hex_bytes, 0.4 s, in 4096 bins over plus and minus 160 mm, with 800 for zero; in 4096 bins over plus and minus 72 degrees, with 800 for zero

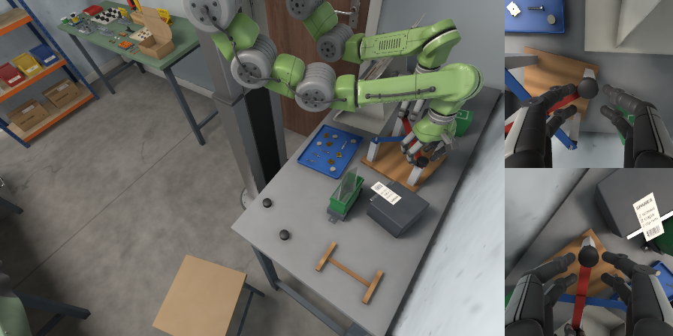R 384 678 505, 0 100 0, -99 0 -10, 38, tips 18 -27 147, 18 27 147, -18 26 146, -18 -27 147. L 418 678 691, -1 100 0, 60 0 80, 38, tips 19 27 147, 18 -27 147, -18 -26 146, -18 26 147. Base. Camera 817, -14 78 61, 98 18 0

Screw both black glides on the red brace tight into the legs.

84E8A78057FF7FF26CB328008008008008008008008008008008008008578AE807803801272B1A800800800800800800800800800800800800800800800
